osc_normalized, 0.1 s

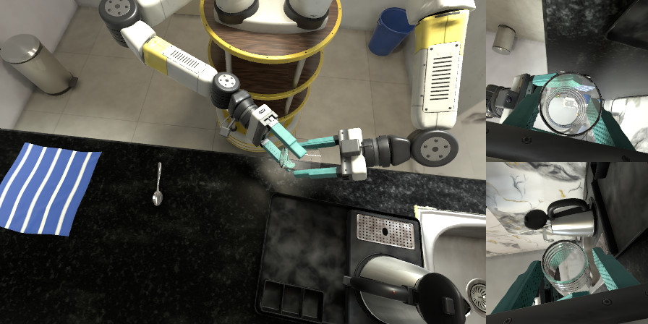R 732 74 160, 68 73 -5, 4 -11 -99, 74. L 730 89 155, 2 -90 -44, 100 0 4, 63. Camera 955 -35 694, -36 -3 -93, -9 100 1

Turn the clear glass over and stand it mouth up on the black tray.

[0.000, 0.000, 0.000, 0.000, 0.000, 0.000, -0.68, 0.000, 0.000, 0.000, 0.000, 0.000, 0.000, 0.03]
